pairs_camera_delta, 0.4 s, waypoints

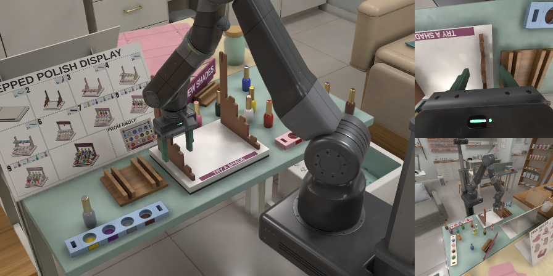R -83 38 1398, 3 81 58, -82 36 -46, 68. Base. Camera 921, -3 -81 -58

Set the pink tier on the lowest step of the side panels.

position x=+2 y=-6 z=-7 rotation rx=+0.4 ry=-0.1 rz=+0.2 grip=+1 | base forward=+0 left=+0 turn_left=+0.0
